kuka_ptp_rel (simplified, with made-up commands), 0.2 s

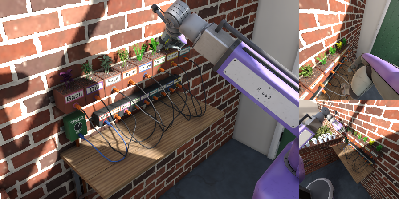R joints -11 118 70 -36 -91 99, 654 7 458, 53 11 -84, 7 -99 -8, 21, tips 15 20 122, 15 74 123, 6 36 87, -8 32 78, -18 32 70. Torso joints 709. Base. Camera -27 817 878, 58 -62 -53, -73 -68 0

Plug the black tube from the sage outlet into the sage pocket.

END
